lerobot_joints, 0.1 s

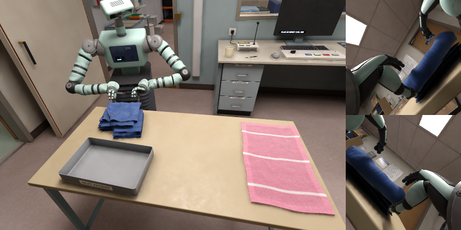R joints 49 38 -68 119 -29 -91 111, 530 -48 66, 90 6 -43, 42 14 90, 70, tips 13 -2 104, 17 80 105, 3 81 105. L joints 49 48 -69 124 -29 -88 115, 530 94 66, 90 -7 -43, -42 17 -89, 70, tips 13 2 104, 18 -81 105, 4 -80 105. Torso joints 158. Base. Camera 1485 277 653, -80 3 -60, 7 100 -5
{"right_j1.pos": 49.2, "right_j2.pos": 37.6, "right_j3.pos": -68.2, "right_j4.pos": 119.4, "right_j5.pos": -28.5, "right_j6.pos": -91.3, "right_j7.pos": 111.1, "right_grip.pos": 87, "right_thumb_x.pos": 12.6, "right_thumb_y.pos": -2.2, "right_thumb_z.pos": 104.2, "right_index_x.pos": 17.5, "right_index_y.pos": 80.3, "right_index_z.pos": 105.4, "right_middle_x.pos": 3.0, "right_middle_y.pos": 81.1, "right_middle_z.pos": 105.3, "left_j1.pos": 48.8, "left_j2.pos": 48.0, "left_j3.pos": -69.1, "left_j4.pos": 123.7, "left_j5.pos": -29.0, "left_j6.pos": -88.4, "left_j7.pos": 115.2, "left_grip.pos": 87, "left_thumb_x.pos": 12.6, "left_thumb_y.pos": 1.9, "left_thumb_z.pos": 104.2, "left_index_x.pos": 18.0, "left_index_y.pos": -81.0, "left_index_z.pos": 105.1, "left_middle_x.pos": 3.5, "left_middle_y.pos": -80.3, "left_middle_z.pos": 104.7, "t1.pos": 157.7, "forward.pos": 0.0, "left.pos": 0.0, "turn_left.pos": 0.0}

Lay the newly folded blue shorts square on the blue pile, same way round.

{"right_j1.pos": 49.2, "right_j2.pos": 37.5, "right_j3.pos": -68.2, "right_j4.pos": 119.2, "right_j5.pos": -28.6, "right_j6.pos": -91.3, "right_j7.pos": 111.2, "right_grip.pos": 87, "right_thumb_x.pos": 12.7, "right_thumb_y.pos": -2.2, "right_thumb_z.pos": 104.2, "right_index_x.pos": 17.4, "right_index_y.pos": 80.5, "right_index_z.pos": 105.4, "right_middle_x.pos": 3.1, "right_middle_y.pos": 81.3, "right_middle_z.pos": 105.3, "left_j1.pos": 48.7, "left_j2.pos": 47.7, "left_j3.pos": -69.3, "left_j4.pos": 123.1, "left_j5.pos": -29.7, "left_j6.pos": -88.3, "left_j7.pos": 115.6, "left_grip.pos": 86, "left_thumb_x.pos": 12.6, "left_thumb_y.pos": 1.9, "left_thumb_z.pos": 104.2, "left_index_x.pos": 17.9, "left_index_y.pos": -80.6, "left_index_z.pos": 104.9, "left_middle_x.pos": 3.6, "left_middle_y.pos": -80.4, "left_middle_z.pos": 104.7, "t1.pos": 157.7, "forward.pos": 0.0, "left.pos": 0.0, "turn_left.pos": 0.0}
